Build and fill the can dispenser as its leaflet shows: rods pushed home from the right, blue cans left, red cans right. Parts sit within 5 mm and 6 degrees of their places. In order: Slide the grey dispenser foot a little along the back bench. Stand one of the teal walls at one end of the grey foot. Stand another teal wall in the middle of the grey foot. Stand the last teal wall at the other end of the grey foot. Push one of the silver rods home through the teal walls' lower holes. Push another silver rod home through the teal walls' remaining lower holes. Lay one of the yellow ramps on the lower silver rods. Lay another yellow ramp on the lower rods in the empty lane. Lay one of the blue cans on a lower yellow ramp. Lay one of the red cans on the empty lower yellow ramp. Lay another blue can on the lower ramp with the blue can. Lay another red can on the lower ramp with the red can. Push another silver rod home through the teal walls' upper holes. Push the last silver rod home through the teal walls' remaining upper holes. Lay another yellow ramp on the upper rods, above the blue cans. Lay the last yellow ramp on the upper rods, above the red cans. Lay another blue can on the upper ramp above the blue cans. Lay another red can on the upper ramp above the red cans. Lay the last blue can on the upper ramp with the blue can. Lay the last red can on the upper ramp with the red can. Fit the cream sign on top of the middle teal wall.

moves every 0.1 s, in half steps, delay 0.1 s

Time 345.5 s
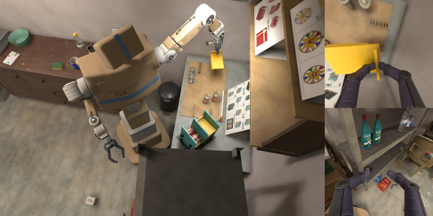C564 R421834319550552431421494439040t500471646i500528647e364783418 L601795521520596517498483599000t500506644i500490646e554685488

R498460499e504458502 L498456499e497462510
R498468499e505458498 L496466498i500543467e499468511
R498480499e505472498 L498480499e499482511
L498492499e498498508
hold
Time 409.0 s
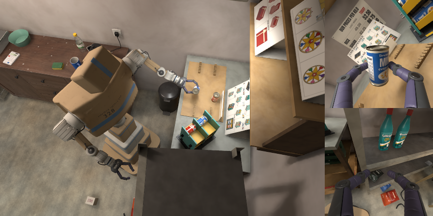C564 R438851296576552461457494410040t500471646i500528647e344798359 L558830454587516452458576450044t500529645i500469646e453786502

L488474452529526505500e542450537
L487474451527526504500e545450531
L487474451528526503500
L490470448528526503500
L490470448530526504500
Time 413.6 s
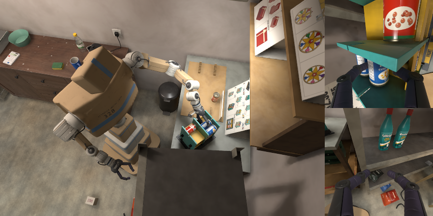C564 R438851296576552461457494410040t500471646i500528647e344798360 L569821377542572444457570557044t500529645i500469646e510774463

hold
hold
Lt500477493i500537486
Lt500492498i500513497
Lt500501500i500499500
Lt500503500i500497500
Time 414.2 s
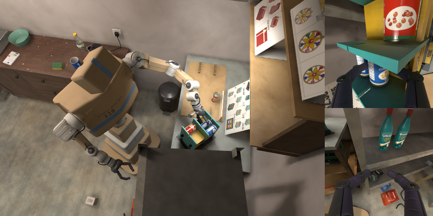C564 R438851296576552461457494410040t500471646i500528647e344798360 L569821377542572444457570557046t500531646i500468646e510774463

Lt500504500i500495500
Lt500509500i500492500
Lt500510500i500494500
Lt500509500
Lt500508500
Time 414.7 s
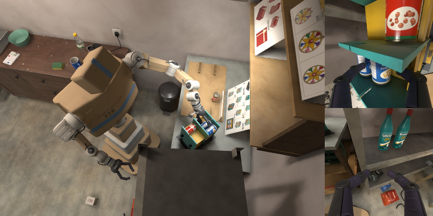C564 R438851296576552461457494410040t500471646i500528647e344798360 L569820377542572444457570557061t500539646i500461646e511774463

hold
L494498504
L486484515
L477466529
L467450544t500502500
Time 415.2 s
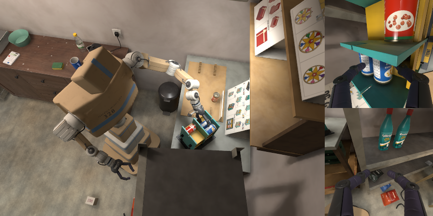C564 R439851296576552461457494410040t500471646i500528647e344798360 L567818378542572445457570558067t500544646i500460646e511774464

L457444555t500497500
L446452567496496503500t500495500
L442470572491490504500
L445498566486482506500
L451518558479476507500
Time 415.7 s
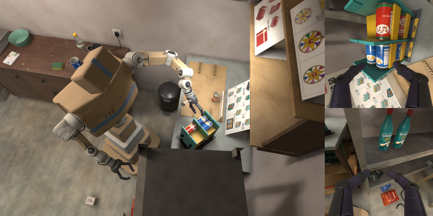C564 R438851296576552461457494410040t500471646i500528647e344798359 L555808394544570444453571552064t500541646i500460646e507769482

L459530551474472507500
L469530545472472506500e442488567
L477530542470472505500e441496555
L487528538471474504500
L495526538470474501500
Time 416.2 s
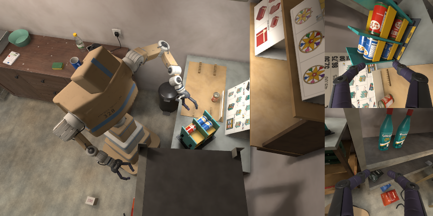C564 R438851296576552461457494410040t500471646i500528647e344798359 L547816407554560441439576521064t500541646i500460646e492766501

L498524535471474499500
L498522535471474499500
L497520537471472499500
L496516538470472501500
L494514539470474501500
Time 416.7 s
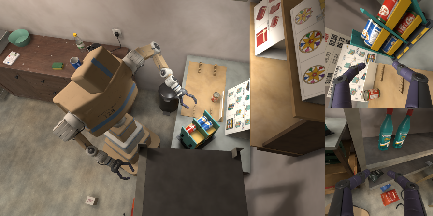C564 R438851296576552461457494410040t500471646i500528647e344799359 L548822417567545441437576486064t500541646i500460646e476774506

L494512539470474501500
L495512542470472501500
L495512542472472502500
L495514542472474502500
L498518544470474503500
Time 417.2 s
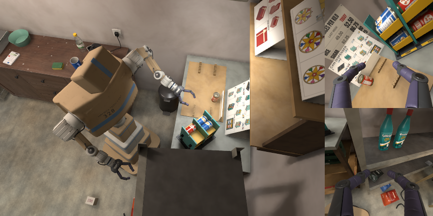C564 R438851296576552461457494410040t500471646i500528647e344799359 L547826428580532449443567452064t500541646i500460646e460782505

L501520543471474504500
L504524545471476504500
L508526547470476503500
L508530547470476503500
L510534547470476505500
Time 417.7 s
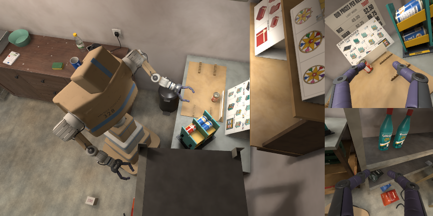C564 R438851296576552461457494410040t500471646i500528647e344799359 L549832441589522460455548425064t500541646i500460646e449788500

L511538546470478505500
L513542542468480506500
L513546540466480505500
L513546538468482506500
L511546532470484507500
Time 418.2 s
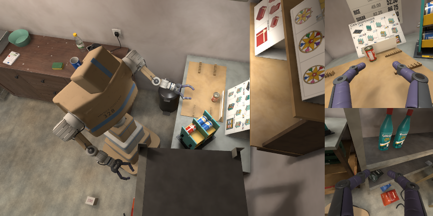C564 R438851296576552461457494410040t500471646i500528647e344799359 L552844453595517472469521407064t500541646i500460646e446795491

L509542527472488506500
L506534519478490504500
L504524511485494504500
L501512507
hold
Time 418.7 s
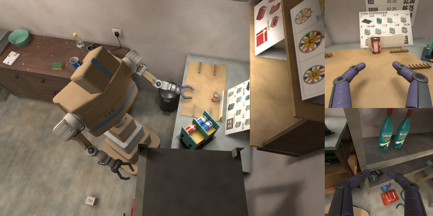C564 R438851296576552461457494410040t500471646i500528647e344799359 L554853459596515477476500403064t500541646i500460646e448800482

hold
hold
B501504498
B502514490
B503528480
B504541472
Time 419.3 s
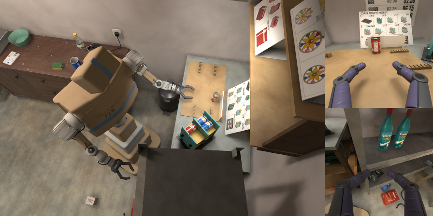C564 R438851297575552460456495410040t500471646i500528647e346799362 L556853458596515476475500403064t500541646i500460646e451800483

B506550466
B507553463
B506550465
B505544470
B504532478
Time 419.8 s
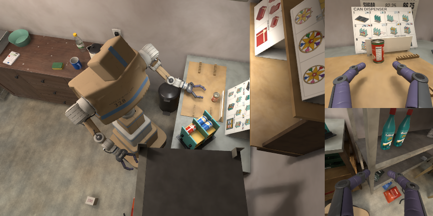C564 R444850313570552451446494416040t500471646i500528647e359799387 L581854459592515464464500407064t500541646i500460646e478800495

B502517488
hold
hold
hold
hold
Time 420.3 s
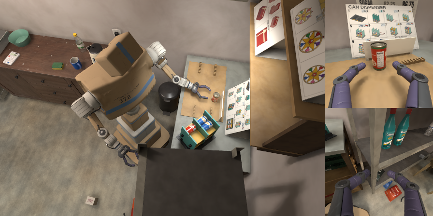C564 R446851317568552448442494419040t500471646i500528647e364799395 L588853457591515461460500408064t500541646i500460646e488800499

hold
hold
hold
L517500488
L538504479
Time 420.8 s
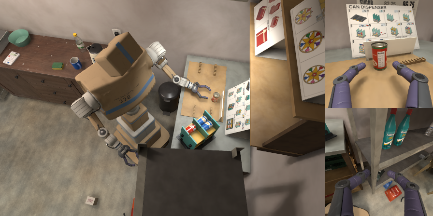C564 R446851317568552448442494419040t500471646i500528647e365799396 L589853458591515461460500408064t500541646i500460646e488800499

L547504472
L546504476
L536504482
L527500487
L513498493
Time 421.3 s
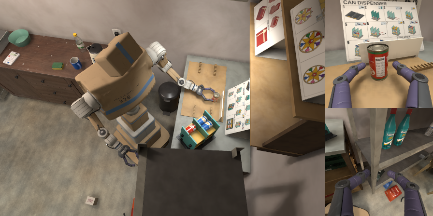C564 R446851317568552448442494419040t500471646i500528647e365799396 L599855452591515461460500408064t500541646i500460646e498802491

hold
hold
L498496499
Lt500495500i500505500
hold
Lt500495500i500505500
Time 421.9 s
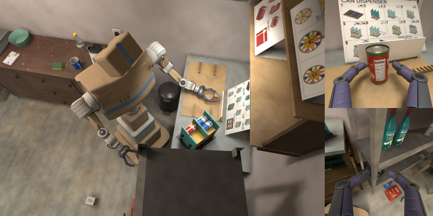C564 R446851317568552448442494419040t500471646i500528647e365799396 L601856451591516461460500408059t500538646i500462646e499802490

Lt500495500i500505500
Lt500495500i500505500
Lt500495500i500505500
Lt500495500i500499500
Lt500489497i500517496
Lt500478493i500534488
Lt500470488i500546479
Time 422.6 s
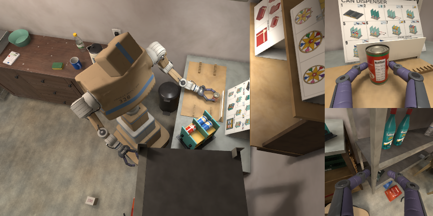C564 R446851317568552448442494419040t500471646i500528647e365799396 L601856451591516461460500408046t500530646i500467646e499802490

hold
Lt500469488i500546479
L497494501
L497480501
L498464499
L498460499
L498464499
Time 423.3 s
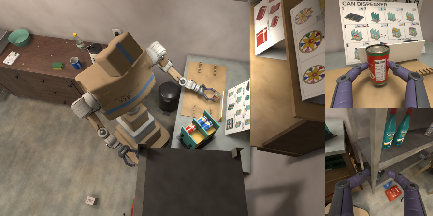C564 R447851317568552448442494419040t500471646i500528647e365799396 L601851451591516461460500408044t500530645i500469646e498802492

L498476499
hold
hold
hold
R498494499 L497492501
R498482499e500484500 L497480501e492490494
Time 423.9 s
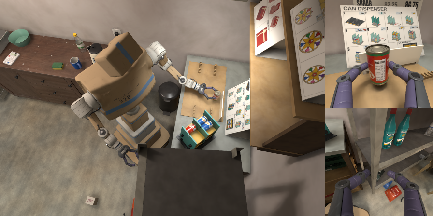C564 R446851317568552448442494419040t500471646i500528647e365799396 L601848451591516461460500408044t500530645i500469646e497801495

R497468501e502468501 L498466499e486476484
R497454501e501456503 L496450498e482466482
R498446499e499454502 L496442500e481464488
R498446499e499456502 L497444501e485462490
R498452499e500456500 L498452499e492462489
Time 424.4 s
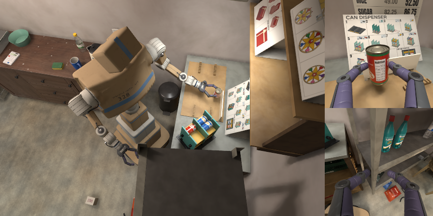C564 R447840317568552448442494419040t500471646i500528647e365791396 L601838451591516461460500408044t500530645i500469646e493795493

R498456499e500456500 L498454499e495462488
R498456499e500456500 L496452498e493462487
R496456498e502456501 L498454499e493462487
R496458500e502456501 L497456501e495462484
R497468501e503458499 L497466501e499462479
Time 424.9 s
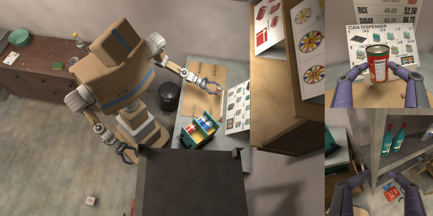C564 R446829317568552448442494419040t500471646i500528647e365779396 L601826451591516461460500408044t500530645i500469646e491784490

R498484499e502474496 L498480499e500478482
R498494499 Le498494490
hold
hold
hold
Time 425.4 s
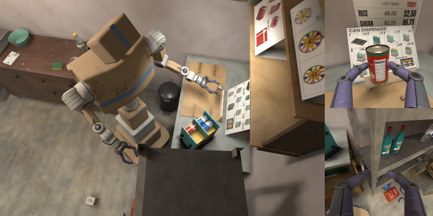C564 R447826317568552448442494419040t500471646i500528647e365774396 L601823451591516461460500408044t500530645i500469646e491780486

L483492494504506500500
L470488485509514500500
L457486479516522499500
L451486473521526497500
L448486470525524495500
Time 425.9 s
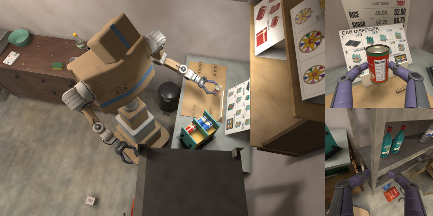C564 R447826317568552448442494419040t500471646i500528647e365774396 L595822448586520452450508414044t500530645i500469646e488779491

L449486468526524493500
L452486467530522490500
L454488466530520490500
L455488464532520489500
L455488464532520489500
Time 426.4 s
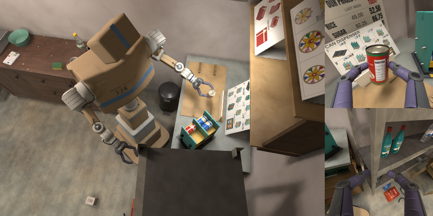C564 R446826317568552448442494419040t500471646i500528647e365774396 L582820439577528443436532430044t500530645i500469646e482775499

L455490464530520490500
L455490464530520490500
L455490464528522489500
L454492462528524489500
L453492461527524491500
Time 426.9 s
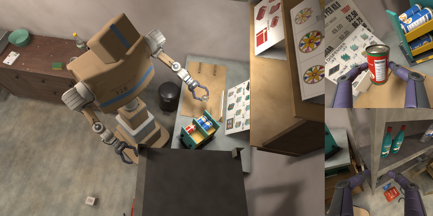C564 R446826317568552448442494419040t500471646i500528647e365774396 L571818430569538438429555455044t500530645i500469646e479773503

L451492460528526494500
L453494461526526493500
L453494461526526493500
L451492460528526494500
L452492458528526494500
